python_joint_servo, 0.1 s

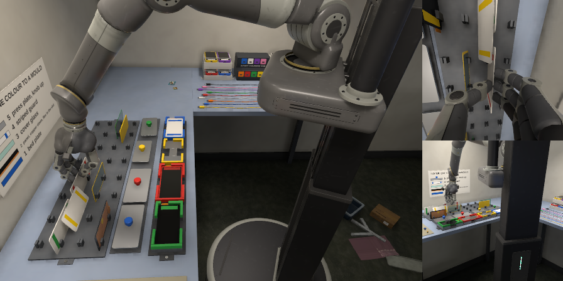R joints -37 71 -19 76 28 33 -30, 681 285 82, 17 7 -98, 91 38 18, 0, tips 0 -11 176, 30 10 178, 0 10 178, -30 9 179. Torso joints 989. Base. Camera 82 784 712, 24 -77 -59, -95 -32 4
arm.servo_j([-0.651, 1.233, -0.337, 1.331, 0.485, 0.572, -0.523])
arm.gripper.move(0.000)
arm.move_thumb(0.000, -0.011, 0.176)
arm.move_index(0.030, 0.010, 0.178)
arm.move_middle(0.000, 0.010, 0.178)
arm.move_ring(-0.030, 0.009, 0.179)
torso.move(0.989)
base.move(0.000, 0.000, 0.000)

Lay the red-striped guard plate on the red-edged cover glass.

arm.servo_j([-0.656, 1.203, -0.342, 1.352, 0.476, 0.582, -0.522])
arm.move_thumb(0.000, -0.001, 0.172)
arm.move_index(0.030, 0.006, 0.177)
arm.move_middle(0.000, 0.005, 0.176)
arm.move_ring(-0.030, 0.002, 0.176)
